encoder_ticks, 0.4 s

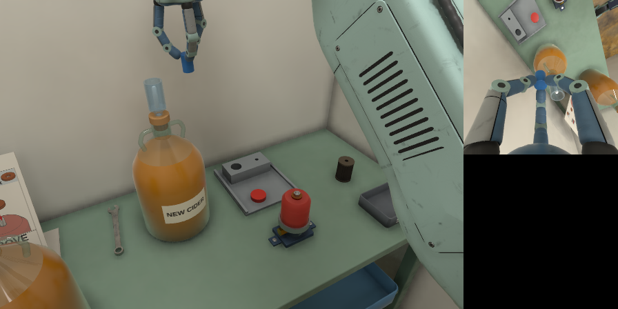R joints -1 33 49 -1 91 -114, 594 13 419, 1 -1 -100, -43 90 -1, 18, tips 0 -17 146, 15 8 146, -15 9 146. Torso joints 292. Base. Camera 1 236 622, 72 -38 -58, -49 -87 -3
2031,2420,2606,2040,3081,748,18,0,-17,146,15,8,146,-15,9,146,292,0,0,2048

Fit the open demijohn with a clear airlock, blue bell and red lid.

1955,2445,2522,2034,3143,822,3,0,-10,142,5,3,141,-5,3,141,292,0,0,2048
